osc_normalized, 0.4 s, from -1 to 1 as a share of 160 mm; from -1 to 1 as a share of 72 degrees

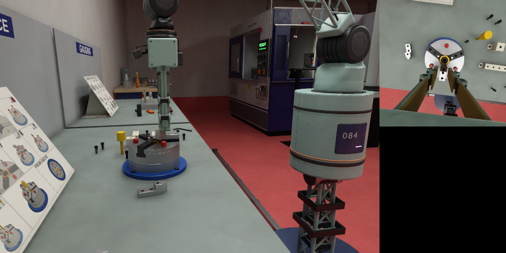R 196 -716 148, 0 0 -100, -100 0 0, 35. Camera 977 -755 307, -96 15 -22, 15 99 -1

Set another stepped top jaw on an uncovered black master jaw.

[0.448, -0.093, 0.055, 0.004, 0.000, 0.071, 0.53]
